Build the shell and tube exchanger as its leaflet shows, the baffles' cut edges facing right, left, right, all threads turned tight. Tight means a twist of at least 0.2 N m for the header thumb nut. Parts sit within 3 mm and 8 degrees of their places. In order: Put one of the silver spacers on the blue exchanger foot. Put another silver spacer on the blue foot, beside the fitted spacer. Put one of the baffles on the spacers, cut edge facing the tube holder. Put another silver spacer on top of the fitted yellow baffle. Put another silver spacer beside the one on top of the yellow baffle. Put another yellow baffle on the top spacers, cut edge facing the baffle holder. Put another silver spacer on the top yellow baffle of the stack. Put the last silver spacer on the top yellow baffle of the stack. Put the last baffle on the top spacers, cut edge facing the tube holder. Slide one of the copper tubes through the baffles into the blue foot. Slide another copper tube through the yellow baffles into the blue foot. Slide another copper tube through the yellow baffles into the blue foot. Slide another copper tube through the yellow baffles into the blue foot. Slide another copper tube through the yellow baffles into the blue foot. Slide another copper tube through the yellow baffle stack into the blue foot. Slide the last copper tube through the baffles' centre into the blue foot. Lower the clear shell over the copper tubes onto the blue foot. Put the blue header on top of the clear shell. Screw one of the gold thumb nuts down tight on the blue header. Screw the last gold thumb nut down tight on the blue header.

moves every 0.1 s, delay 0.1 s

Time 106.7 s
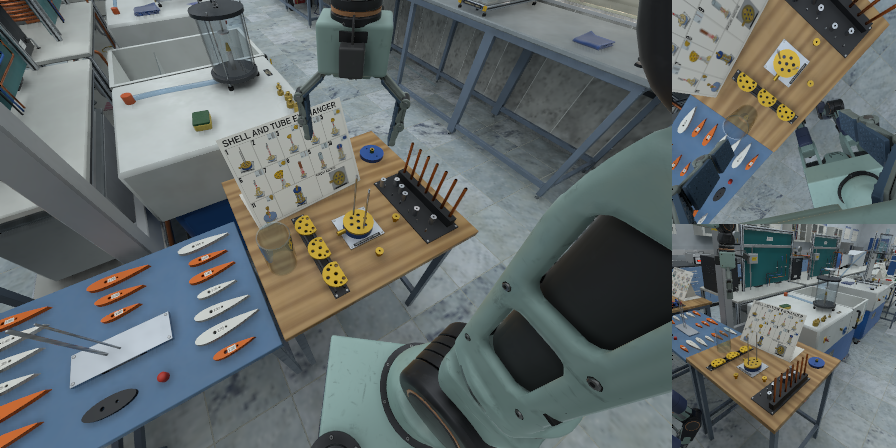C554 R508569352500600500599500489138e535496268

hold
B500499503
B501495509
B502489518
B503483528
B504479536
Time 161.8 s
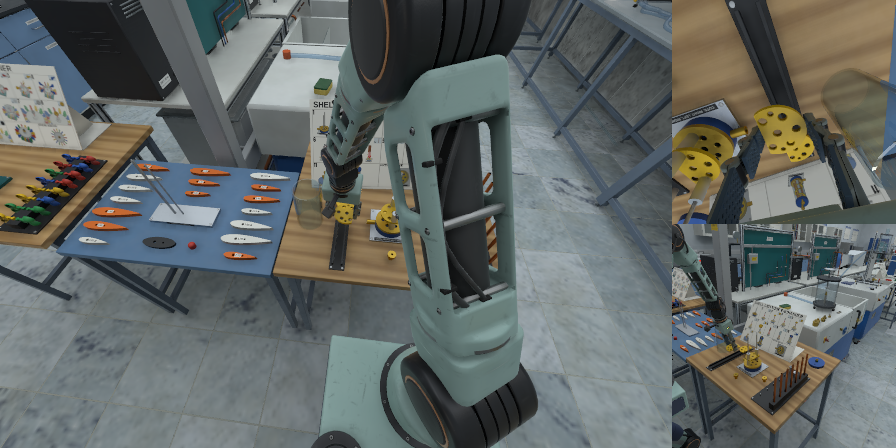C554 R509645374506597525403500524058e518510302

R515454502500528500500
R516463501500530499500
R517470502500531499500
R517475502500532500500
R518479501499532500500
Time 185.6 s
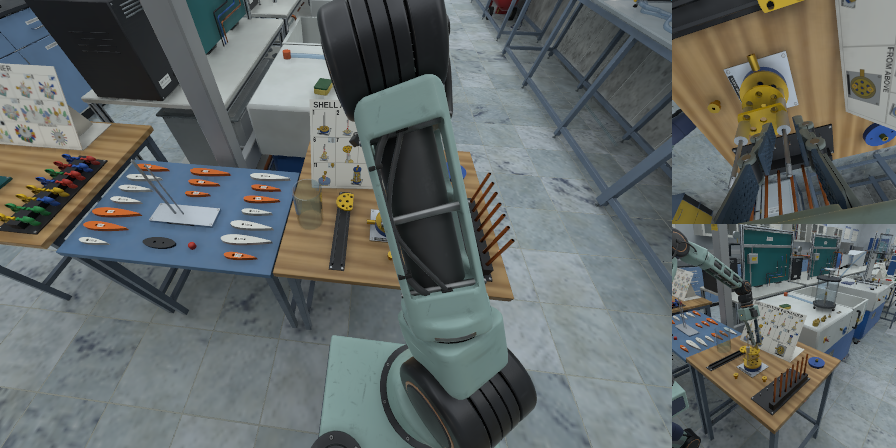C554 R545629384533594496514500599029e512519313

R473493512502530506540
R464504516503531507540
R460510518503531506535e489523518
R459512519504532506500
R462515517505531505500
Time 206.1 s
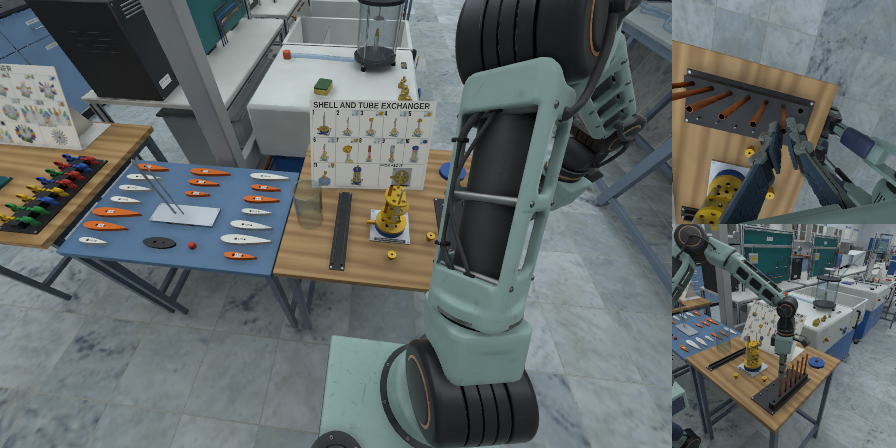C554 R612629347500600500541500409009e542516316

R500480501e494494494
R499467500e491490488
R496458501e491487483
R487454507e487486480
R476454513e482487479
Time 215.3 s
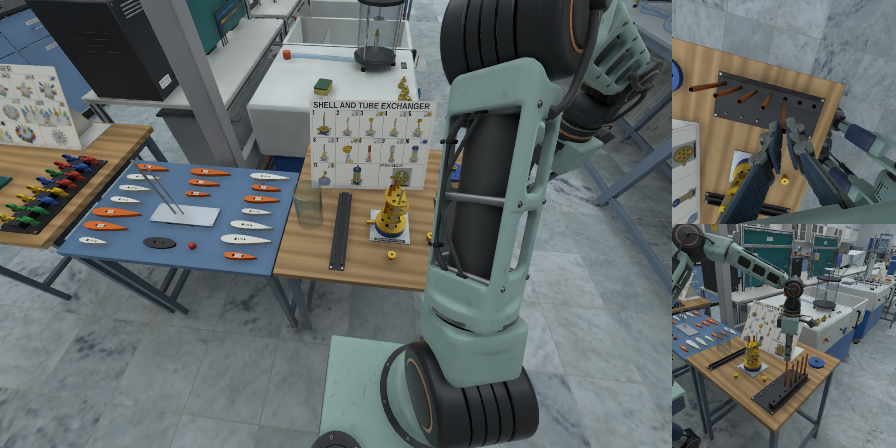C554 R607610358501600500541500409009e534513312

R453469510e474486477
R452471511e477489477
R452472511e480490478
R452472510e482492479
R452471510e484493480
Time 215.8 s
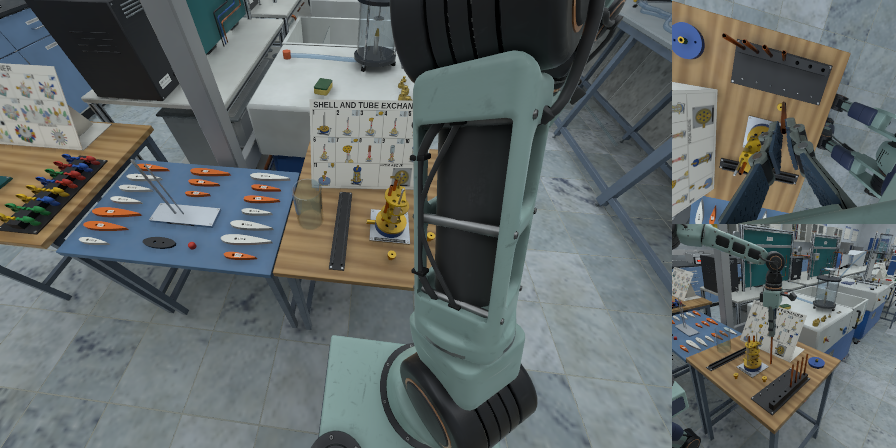C554 R581593363501600500541500409009e522506298

R453472511e486495483
R454473511e487497486
R456475510
R462477508
R472483506
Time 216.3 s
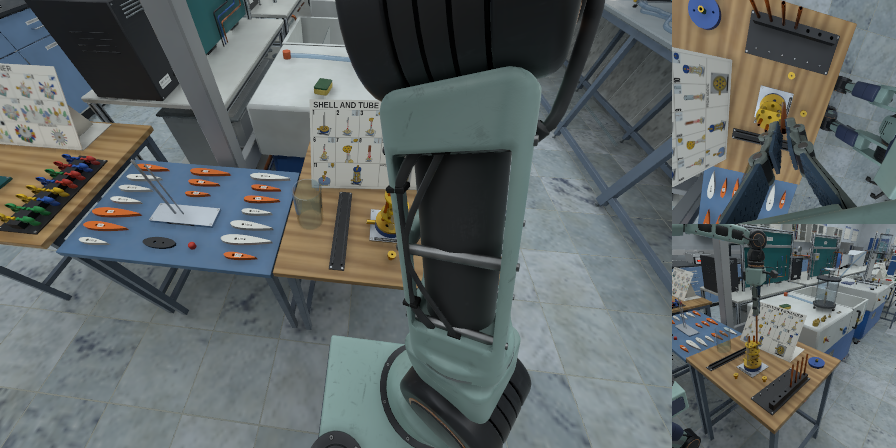C554 R556578369501600500541500409009e515505290

R482490504
R491495502
R497499501
hold
hold
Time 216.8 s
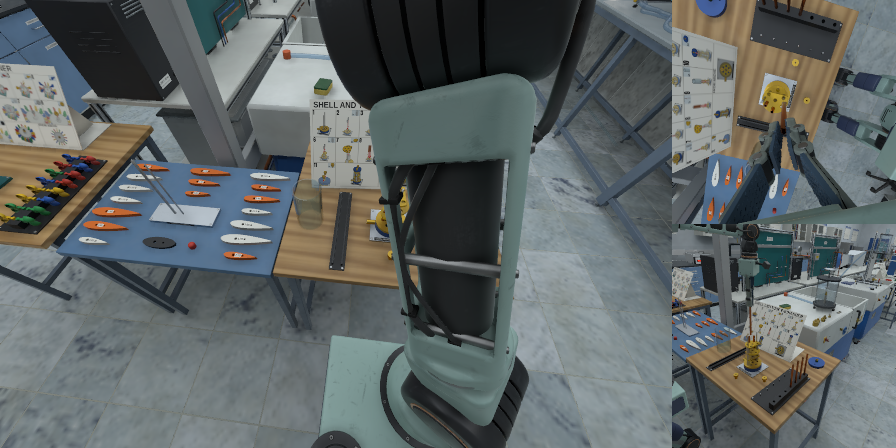C554 R549574370500600500541500409009e514505289

R501509500
R501520500
R500531500
R500537500e492505506
R500534500e492505507
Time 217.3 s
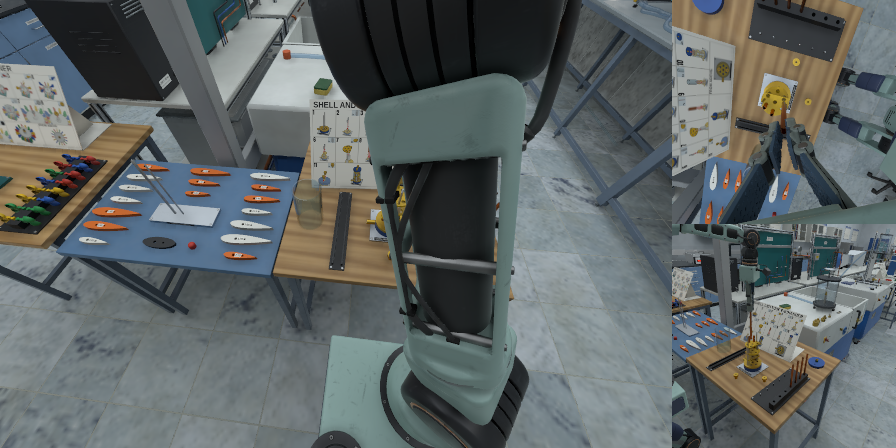C554 R549584370500600500541500409009e512506291

R500529500e494505506
R500531499e495505507
R500538499e494507510
R500544500e494509514
R501545500e494511516
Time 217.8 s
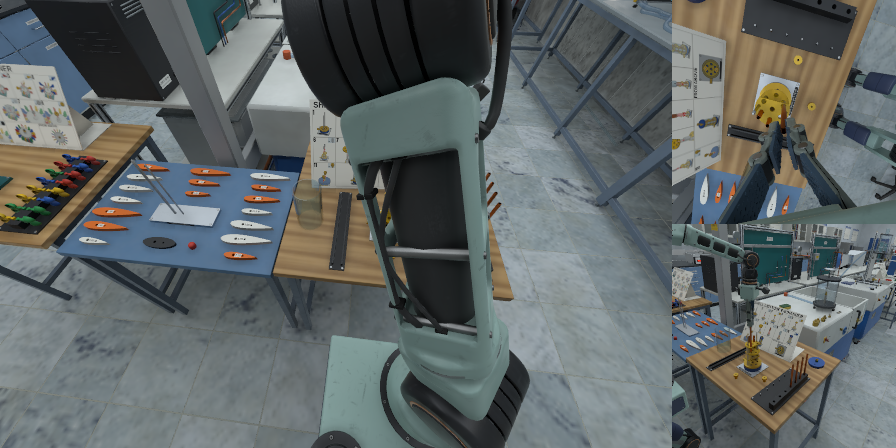C554 R549604370500600500541500409009e509510297

R501537500
R500529500
R500522500
R500516500
R500508500
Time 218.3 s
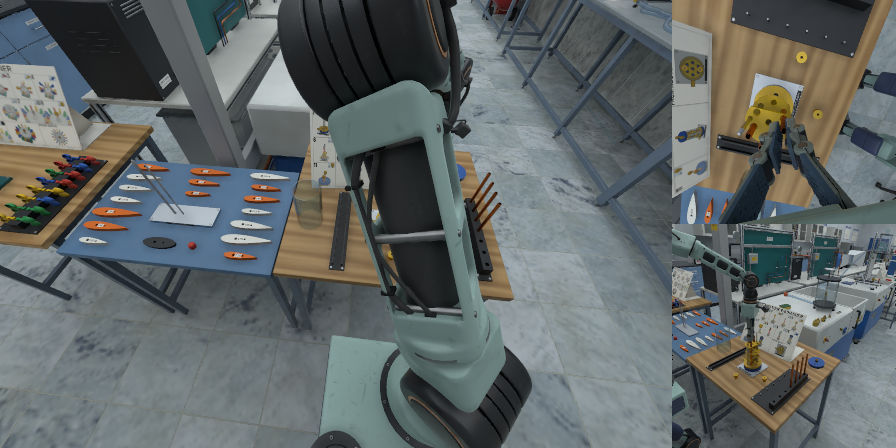C554 R550622370500600500541500409009e507514303

R500502500
hold
hold
R500500500500500500510
hold
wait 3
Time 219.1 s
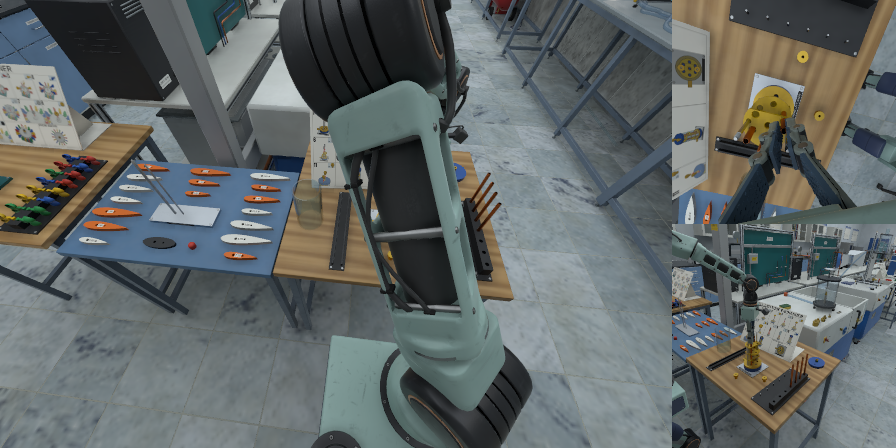C554 R550623370500600500541500409009e507514303

hold
hold
hold
R500494499
R500485499
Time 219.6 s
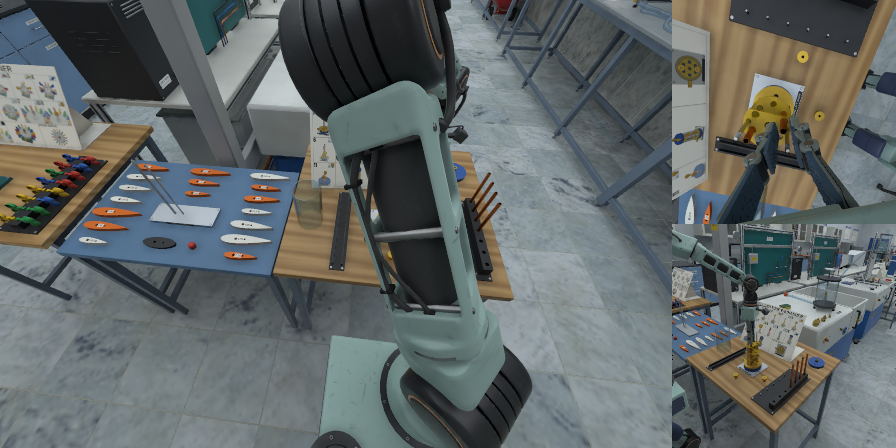C554 R549622370500600500541500409019e507514302

R507479500500494500500
R520477499500485500500
R532481498500477500503
R539491498500471500500e524496506
R542498498500468500500
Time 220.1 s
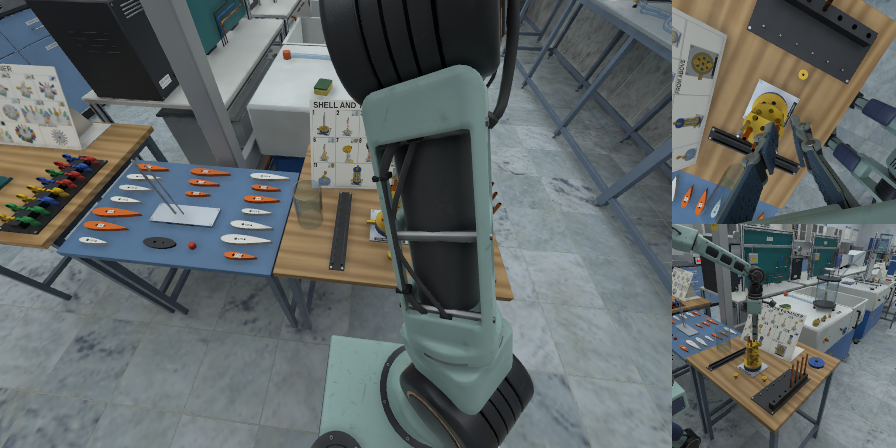C554 R562612370500600500568500427022e516510301

R543500498500468500500
R543498497500468500500
R543499497500467499500
R543499498500467499500
R543499497500467500500
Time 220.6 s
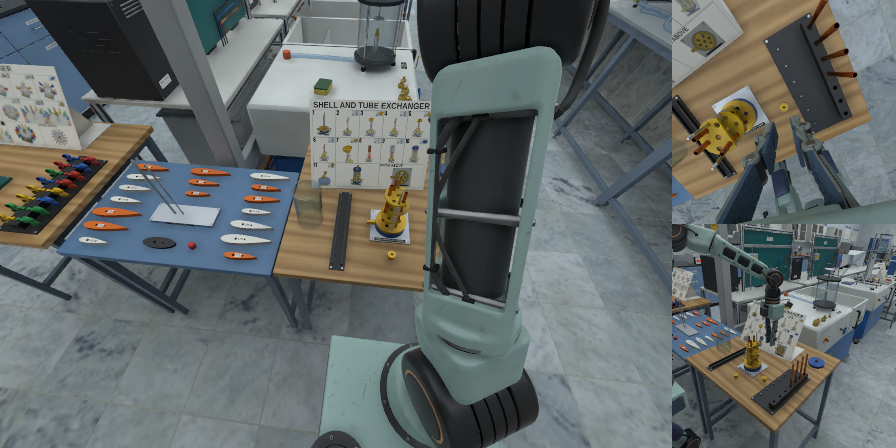C554 R586612368500600499598500480022e532510307

R543500497501468500500e525505509
R543500497501468499500
R542500498500467499500
R541501498500467499500
R533506498501470500500
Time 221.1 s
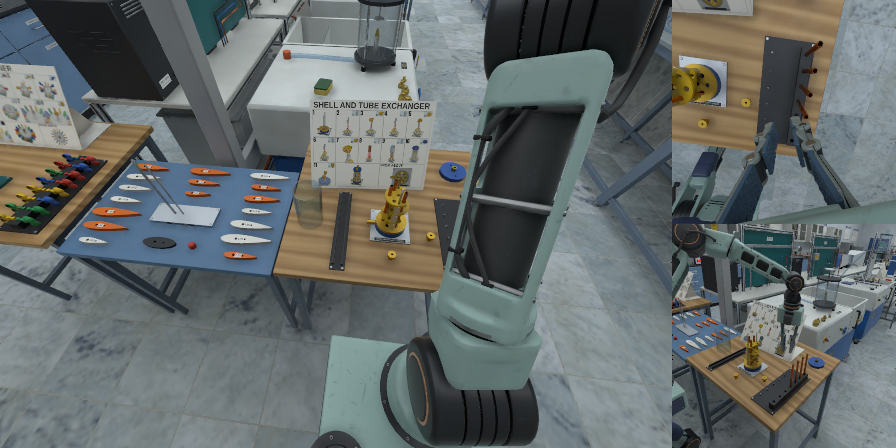C554 R609612367500600499591500542022e547513312

R518513498501476500500
R508513499500484499500
R502507500500493499500
hold
hold
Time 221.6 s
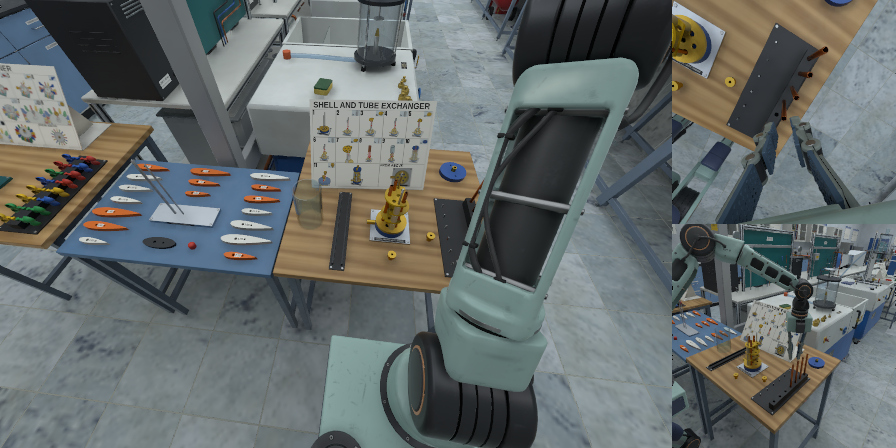C554 R614616367500600499577500563022e552515313

hold
R500506500
R500513500
R500520500
R500524500
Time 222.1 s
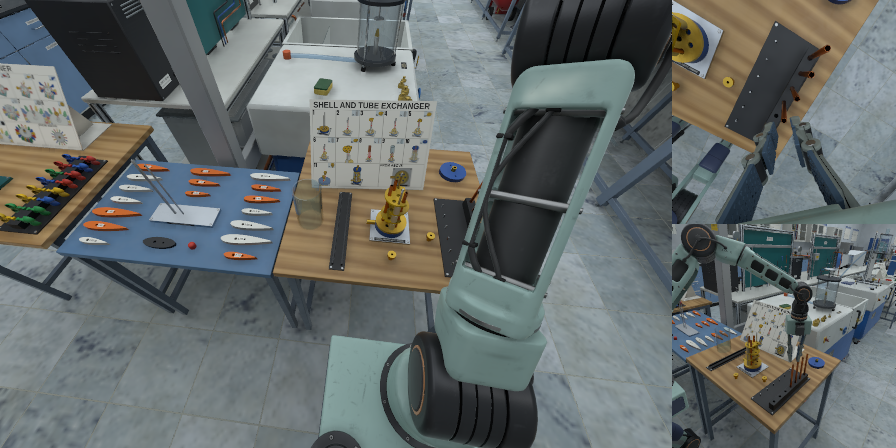C554 R614621367500600499578500563022e553516314

R500522500e501508509
R500516500
R500508500
hold
hold
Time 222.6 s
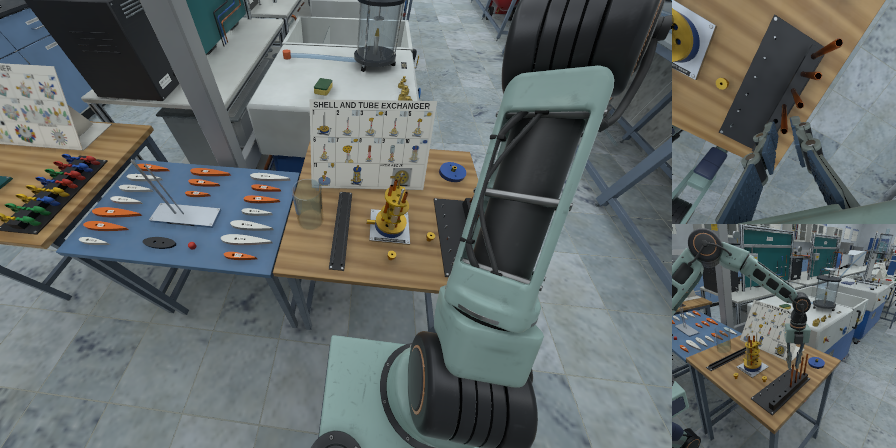C554 R614629367500600499578500563022e553519317

R500500500500500500478
hold
hold
hold
hold
hold
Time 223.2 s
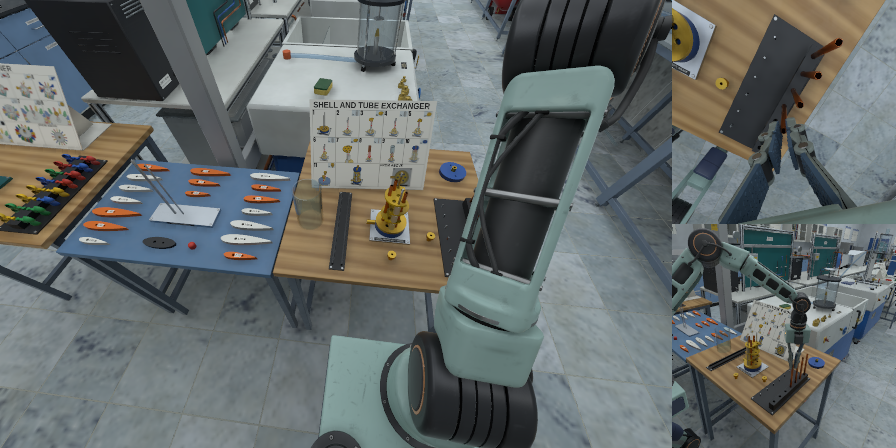C554 R614629367500600499578500563009e553519317

hold
hold
R500491500
R500481500
R499468500500499500500
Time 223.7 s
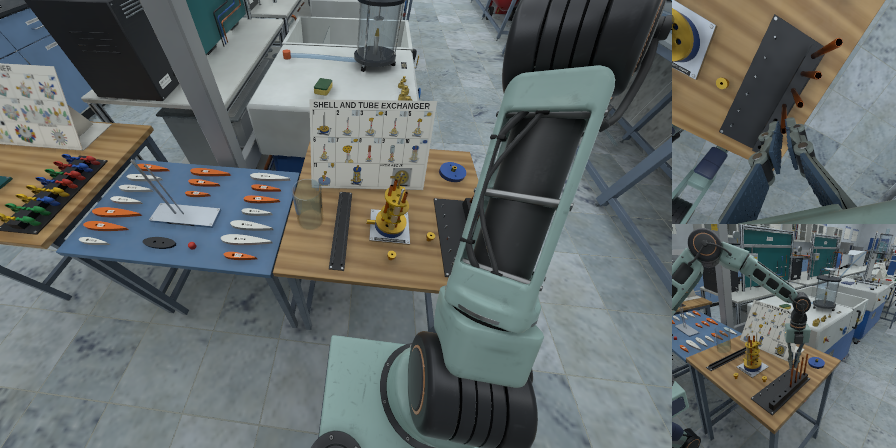C554 R614626366500600499578500563009e553518316

R498458501500498500500
R491451501500497500500
R483449501500496500500e486484482
R472453502500495500500
R461460503499495501500
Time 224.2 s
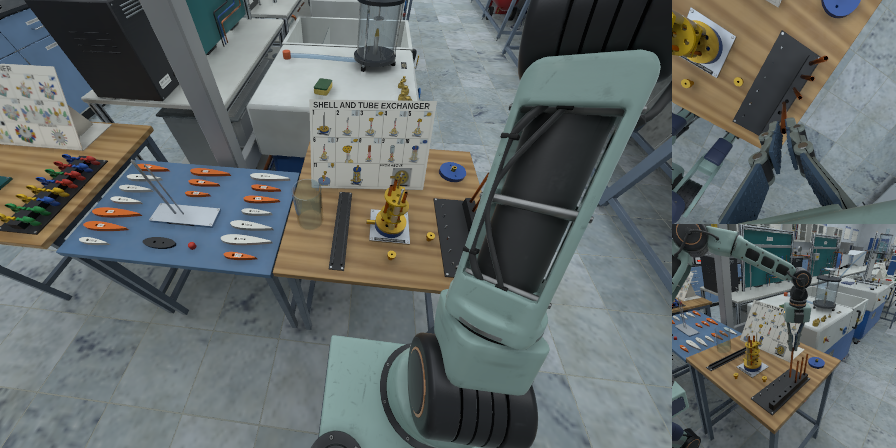C554 R609602367501600500574499567009e547509305

R454467503499495500500
R449473504500495500500
R446477504500496501500
R447479503499496501500
R447478504499496501500
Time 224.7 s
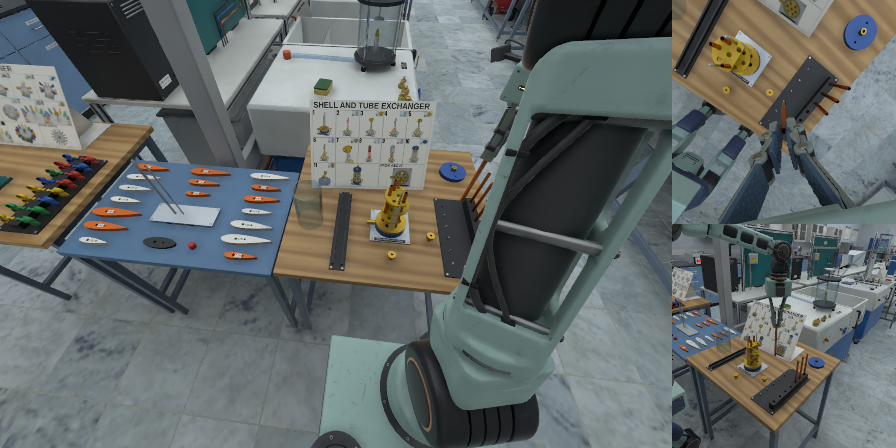C554 R582585369501600500568499573009e538502292

R447478504500496501500
R447478504500496501500
R447479504500496501500
R451482503499496501500
R459487502499496501500
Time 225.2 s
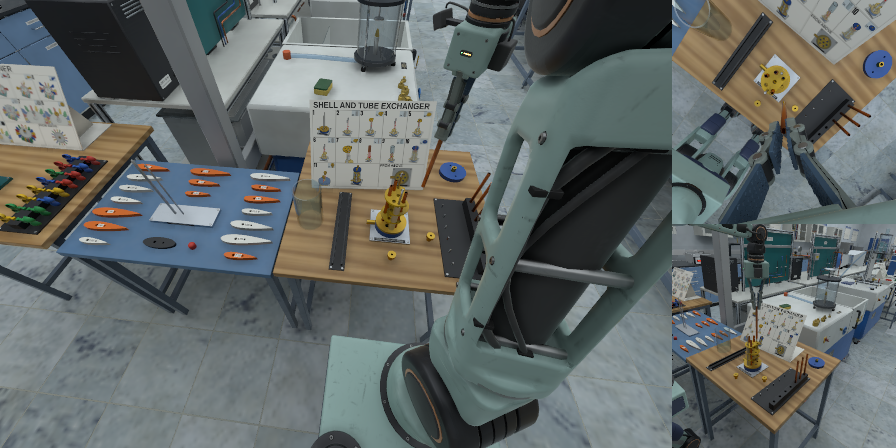C554 R556574370501600500563499578009e534499285

R473499502500497501500
R486509501500498500500e494501500
R496509501e495501501
R499503500500499501500
R500500500
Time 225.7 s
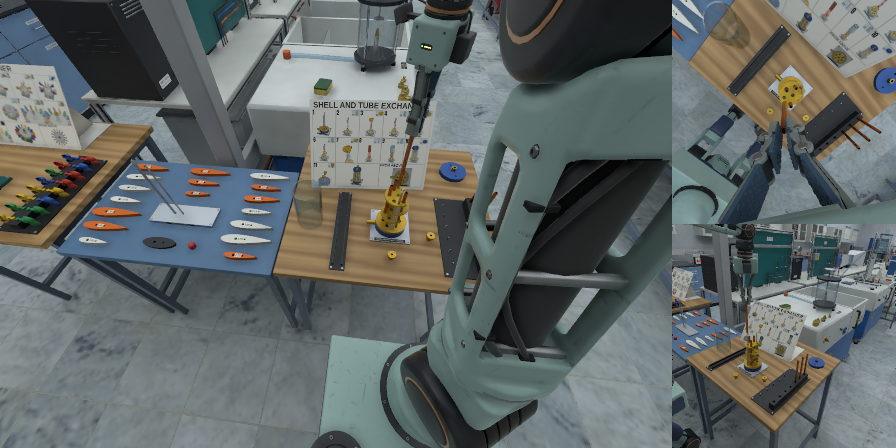C554 R543574371501600499559500581009e531499284

hold
R500502501
R500510501
R500519501
R500530500
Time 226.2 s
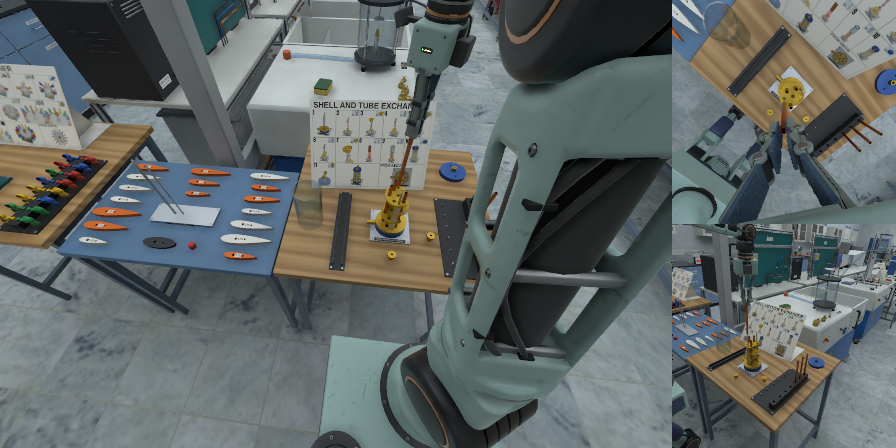C554 R543577371500600500558500581009e531500285

R500537500
R500534500
R500529500
R500531500
R500537500
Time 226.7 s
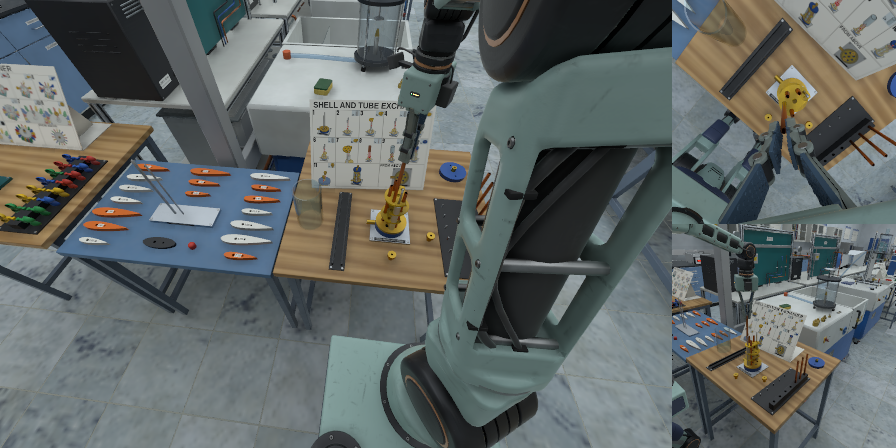C554 R543595371500600499558500581009e530501289

R500543500
R500545500e492508517
R500538500
R500528500
R500521499
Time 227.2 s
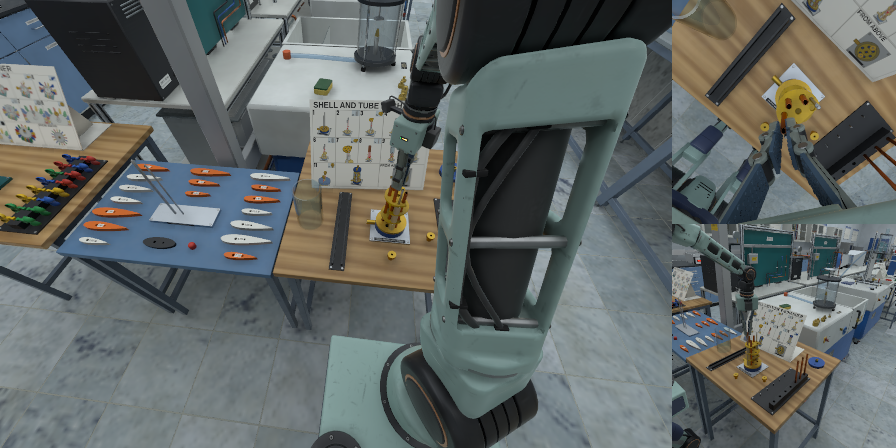C554 R543616371500600499558501581009e527504296

R500516500
R500509500
hold
hold
R500500500500500500510
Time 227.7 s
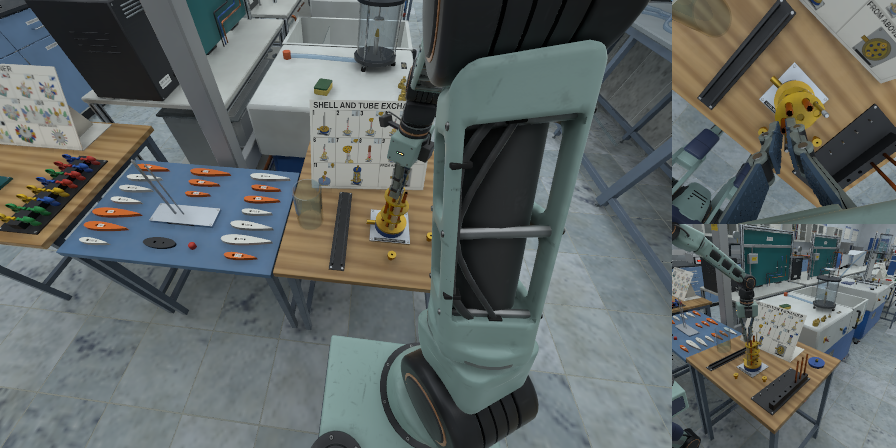C554 R543623371500600500558500581009e526506299

hold
hold
hold
R500495500
R500488501
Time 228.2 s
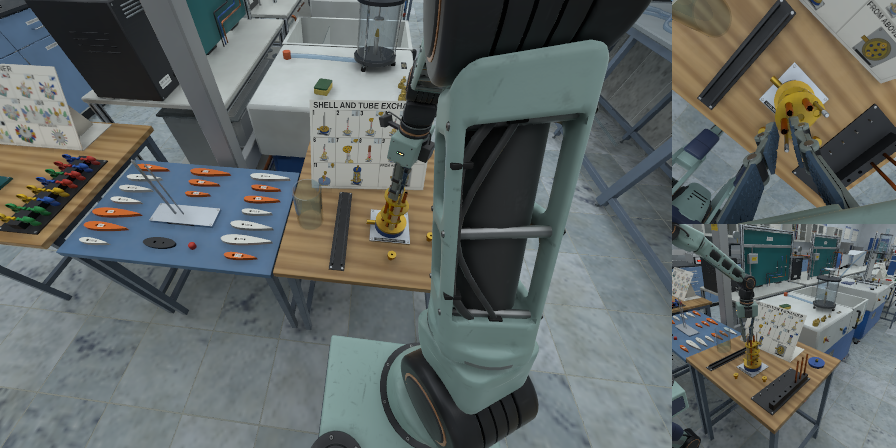C554 R543623371500600500558500581019e526506298

R502476501
R505464500
R517461500500500500503
R533464502
R546477504
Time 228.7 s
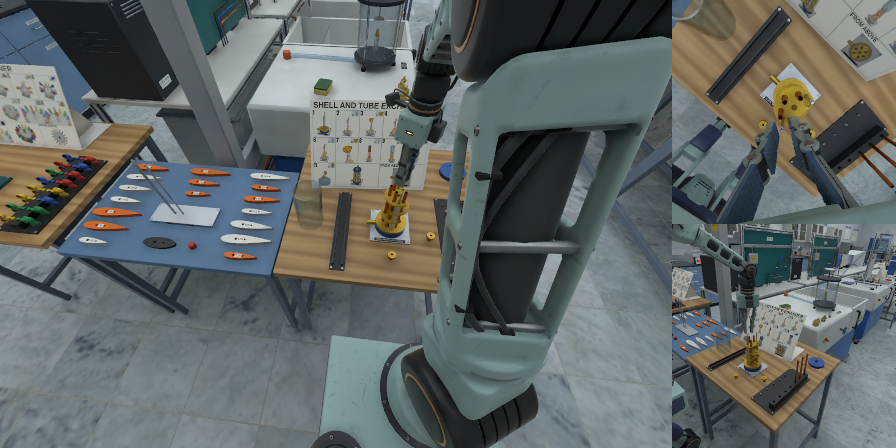C554 R548606372500600500558500581022e531502292

R553494504e510506514
R556505504
R557509504
R558510503
R556510503
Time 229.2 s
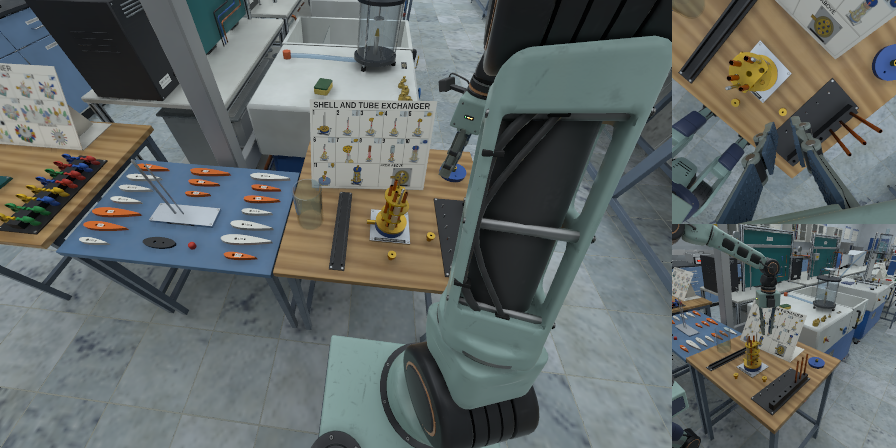C554 R578605374499600499558501581022e539507303

R556510504
R557510504
R554510504e524518521
R546511503e521518518
R534514502
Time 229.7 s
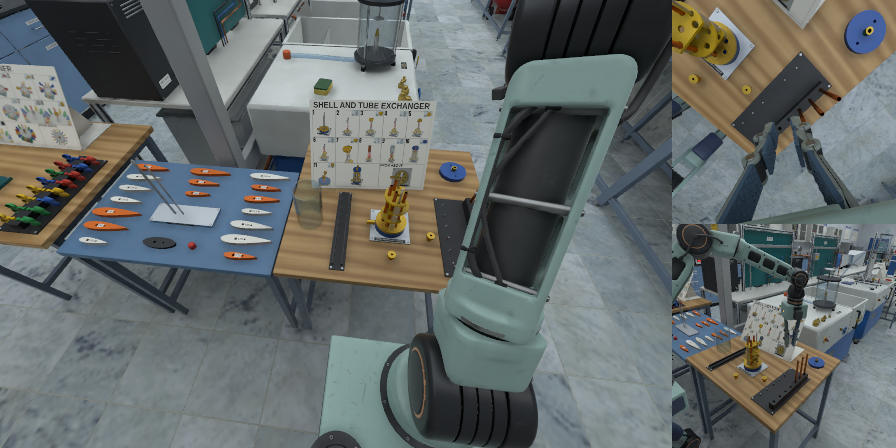C554 R608610376499600499558501581022e553517315

R518517501
R506513501
R501506500
hold
hold
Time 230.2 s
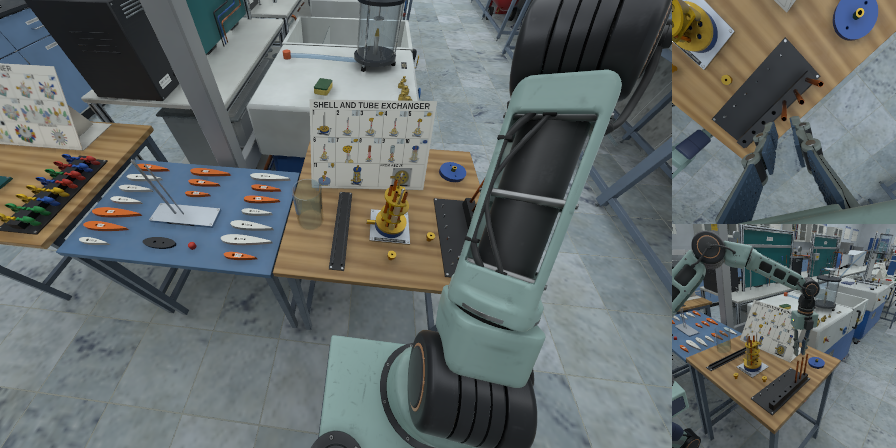C554 R616617377500600500558501581022e556520318

hold
R500506500
R500513500
R500520501
R500524500
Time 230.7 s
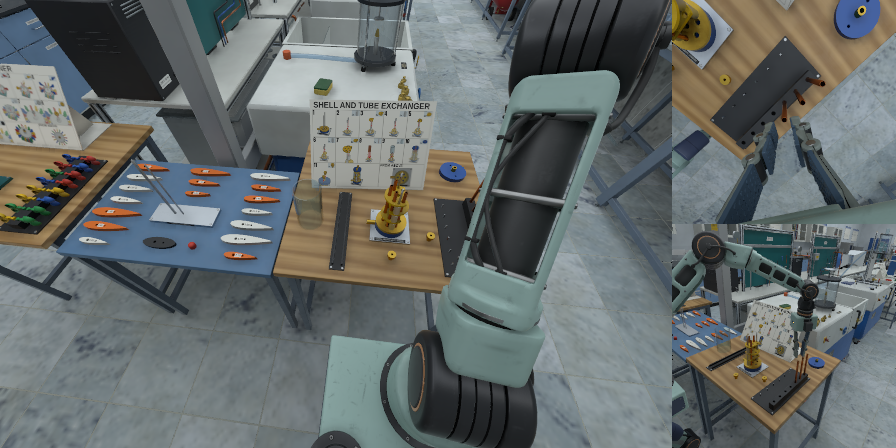C554 R615620377500600500558500581022e556521319

R500522500
R500516500
R500508500
hold
hold
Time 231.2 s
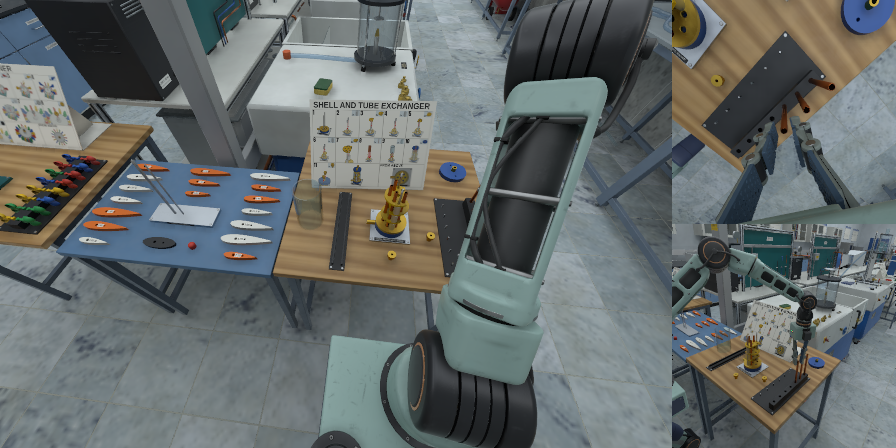C554 R615629377500600500558500581022e557524321

R500500500500500500478
hold
hold
hold
hold
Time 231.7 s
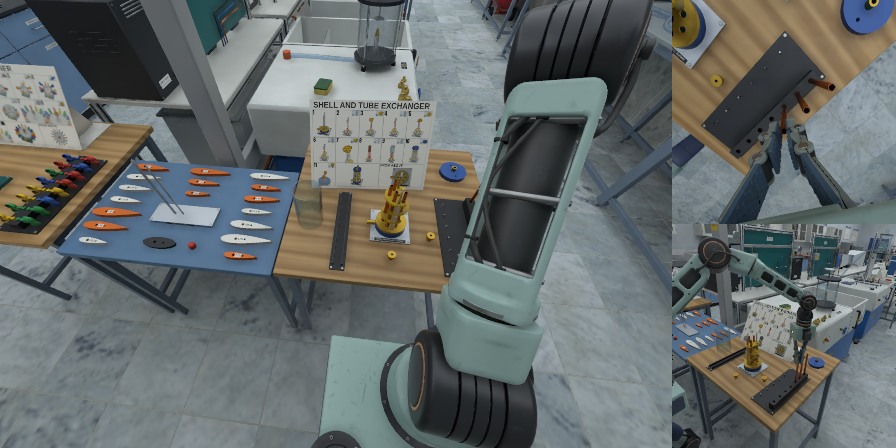C554 R615629377500600500558500581009e557524321

hold
hold
hold
R500491500
R500482500
R499469500
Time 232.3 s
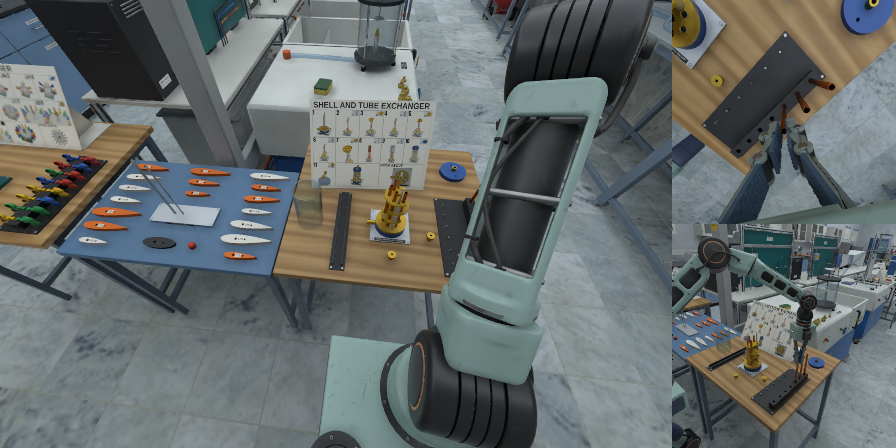C554 R615626377500600500558500581009e557522320

R495460500
R480459501e483485488
R464463503
R455467504
R453470504
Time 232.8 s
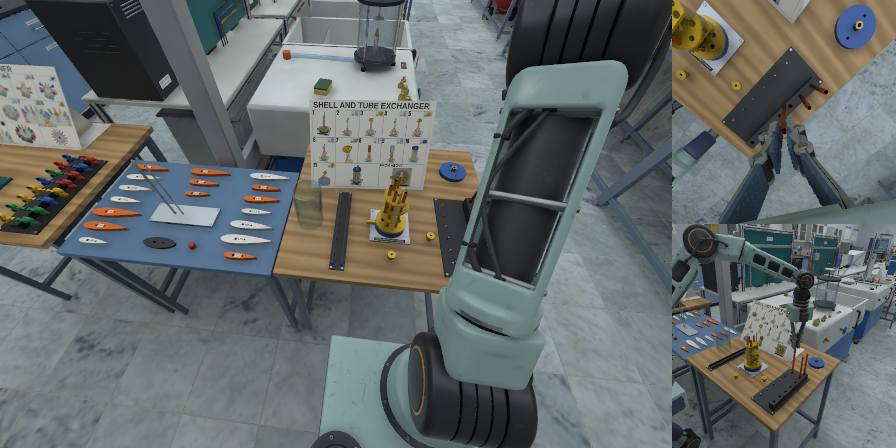C554 R605606377501600500558500581009e548513311

R451471504
R451472504
R452471504
R452471504
R451472505e483493487
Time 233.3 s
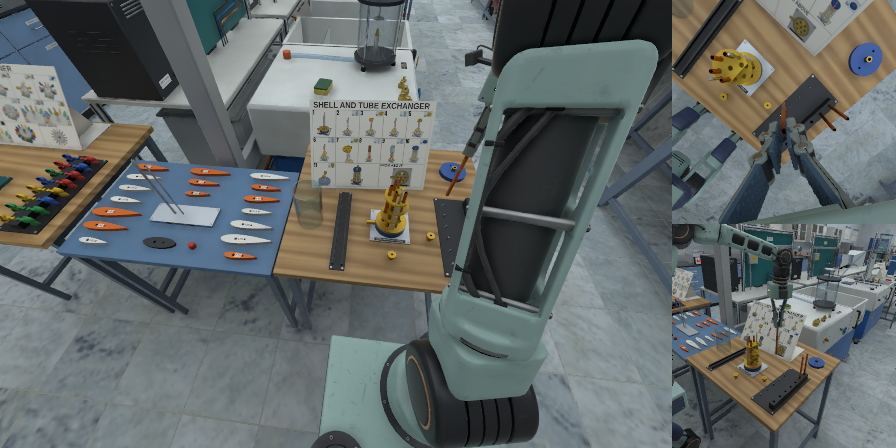C554 R578590379501600500558500581009e538506301

R451472505e483495489
R455474504
R462477503
R472484502
R481489501
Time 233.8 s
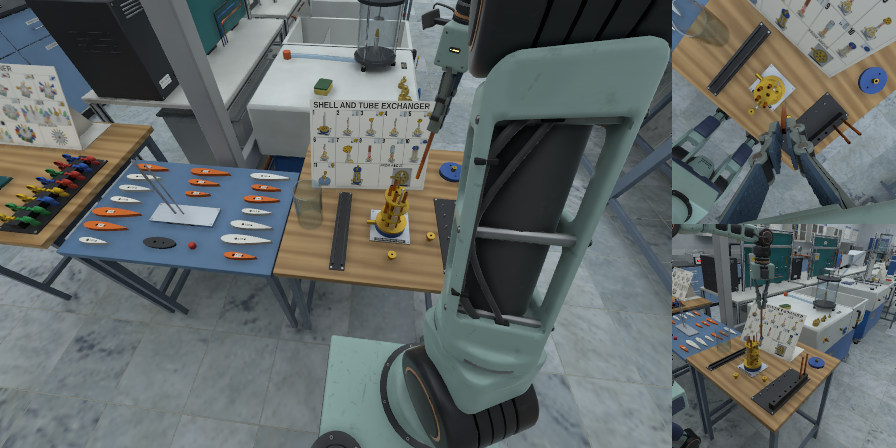C554 R554576381500600500558500581009e531504296

R491494501500500500500
hold
hold
hold
R500510500
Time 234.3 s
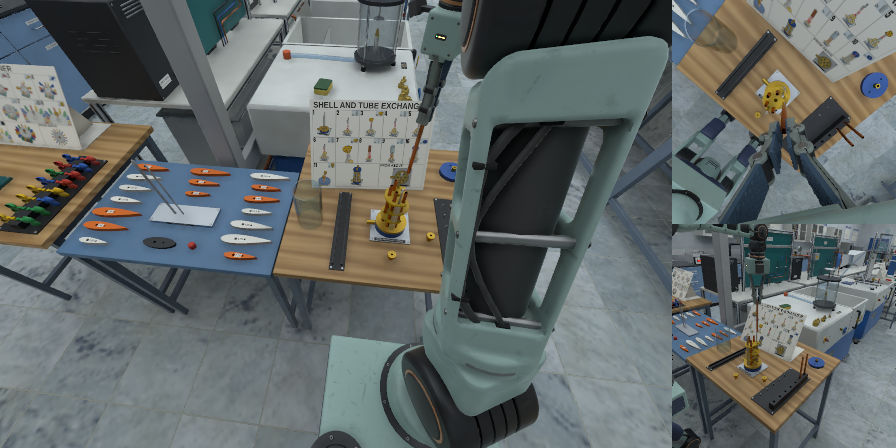C554 R550574381500600500558500581009e531504296

R500521501
R500531501
R500536500
R500533500
R500529500
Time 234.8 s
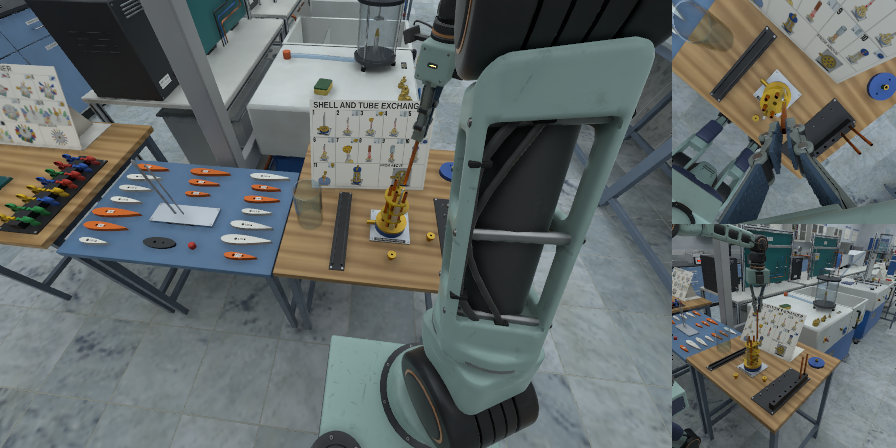C554 R550589382500600500558500581009e530505298

R500532500
R500538500
R500543500e494508512
R500545500
R499538500
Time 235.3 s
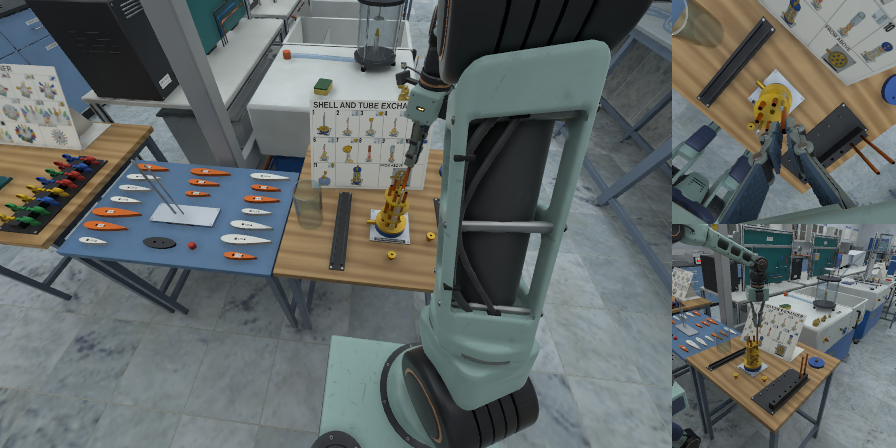C554 R550609382500600500558500581009e528509304

R500529500
R500521499
R501515500
R501508500
R500502500
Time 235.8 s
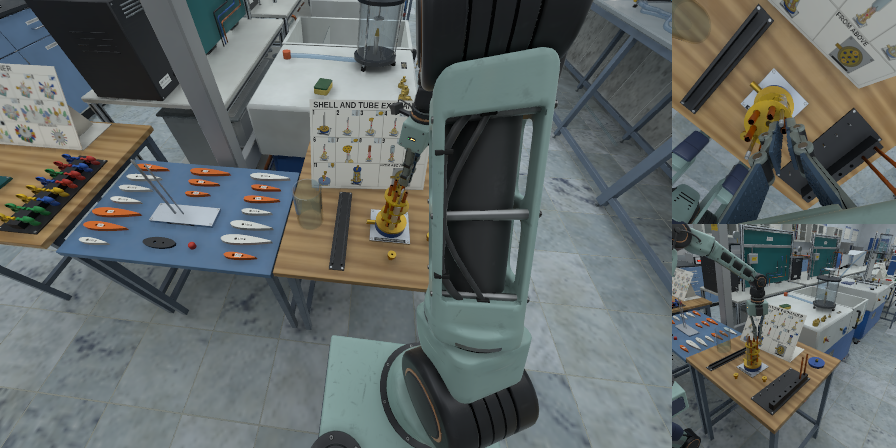C554 R550623382500600500558500581009e527511308

hold
R500500500500500499500
R500500500
hold
R500500500500500500510
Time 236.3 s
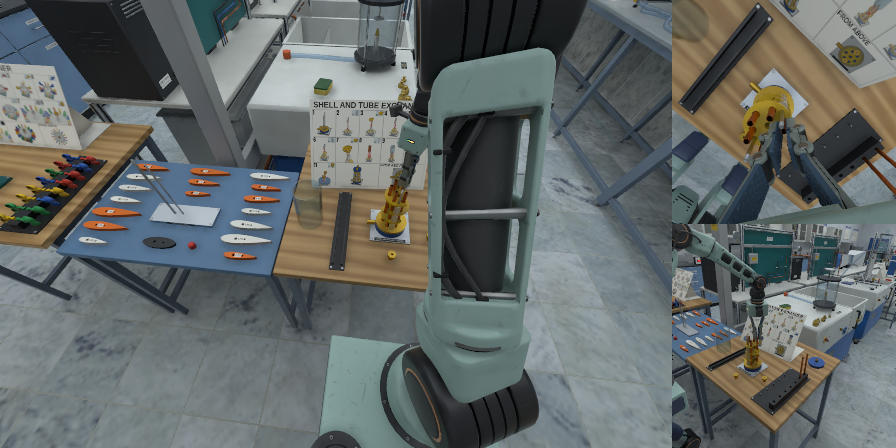C554 R550623382501600500558500581009e527511308

hold
R500500500
hold
R500498500
R500492500
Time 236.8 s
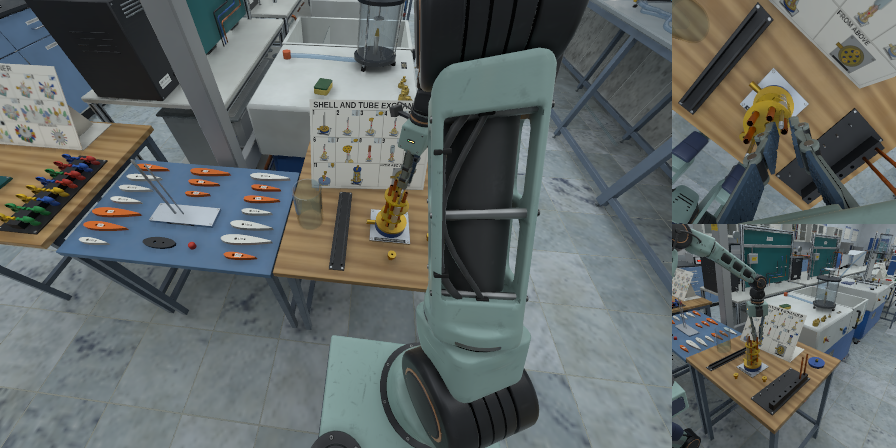C554 R550623382501600500558500581019e527511308

R501483500
R506472500500503500500
R515467501500507500503
R532475502500514500500
R547489503500521500500e510506512
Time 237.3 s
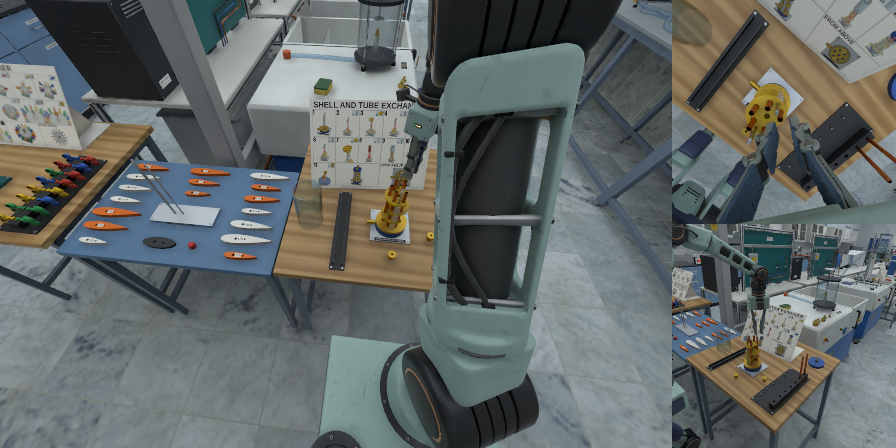C554 R555610382501600500564499576022e530508304

R554501504499524501500e512511519
R555507504500525501500e516514523
R557509504500526500500
R557509504500526499500
R556509504500525499500
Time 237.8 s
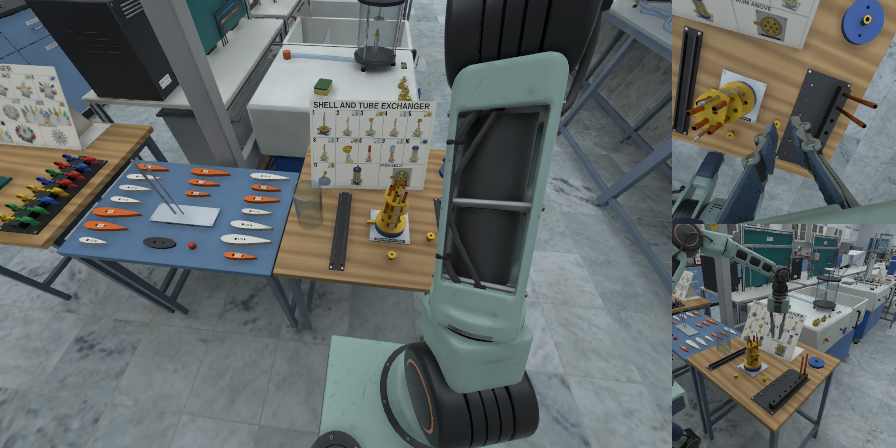C554 R585612384500600499592500538022e539517317

R555508503501525500500
R551508503501523500500
R545507503501520499500
R533505502500515499500
R522503501501510499500
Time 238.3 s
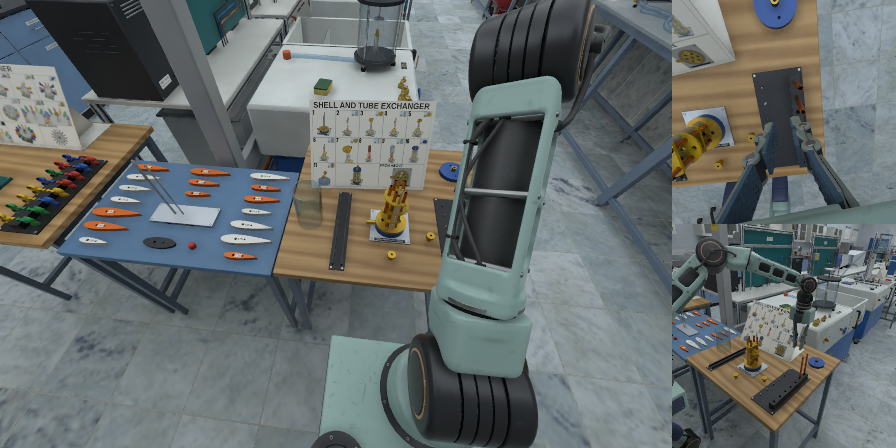C554 R611616386500600499600500499022e551526325

R511502500501505499500
Re499502502
hold
R499500501
R500501500
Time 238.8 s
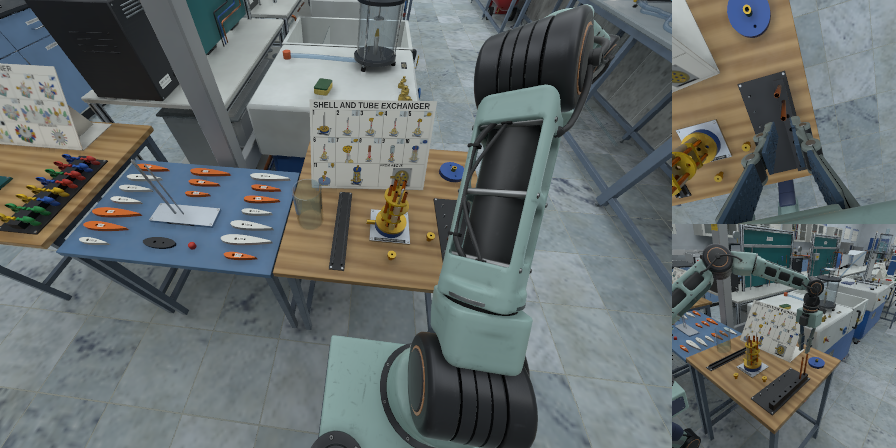C554 R617616387500600500599500490022e554529327

R500506500
R500512500
R500520500
R500525500
R500522500
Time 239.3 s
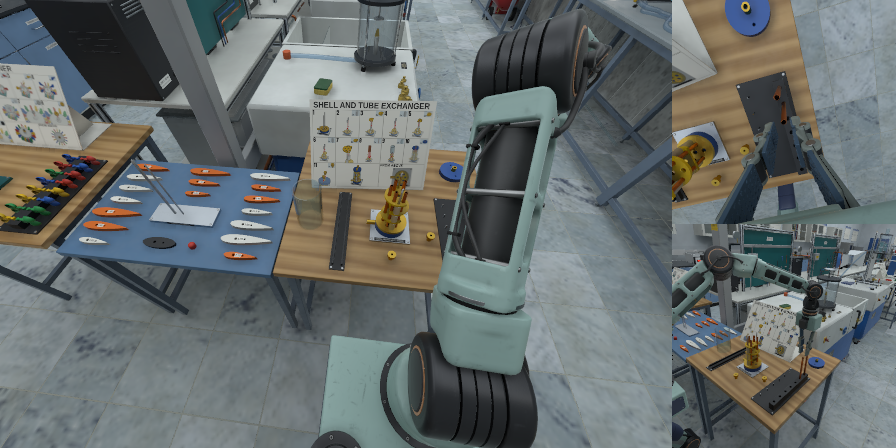C554 R616623387501600500600499490022e554531328

R500516500
R500508500
hold
hold
R500500500500500500478
R500500500
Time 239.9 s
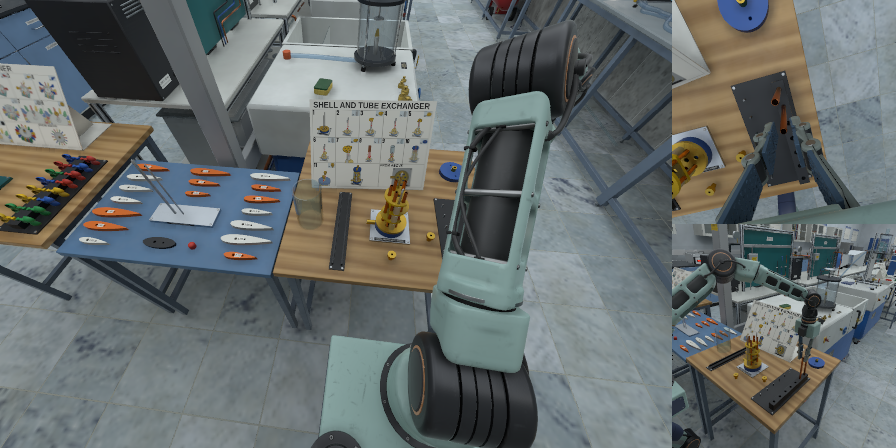C554 R617629387501600500600499490022e555533329

hold
hold
hold
hold
hold
hold
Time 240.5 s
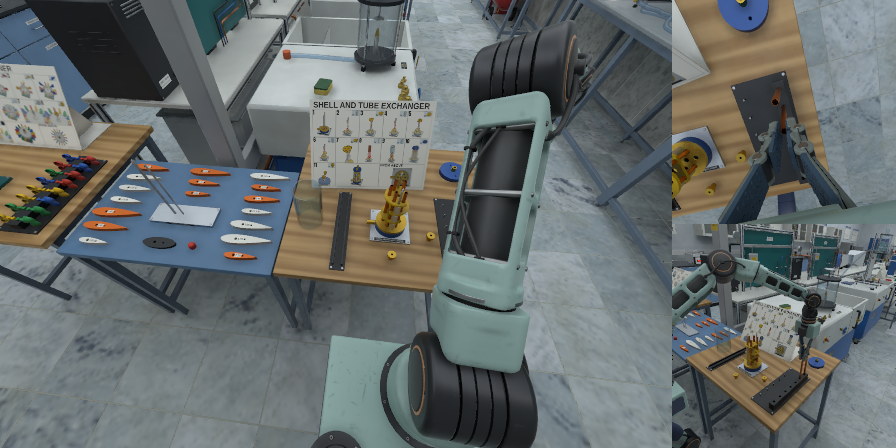C554 R617629387501600500600499490009e555533329

hold
hold
R500492500
R500482500
R499470500
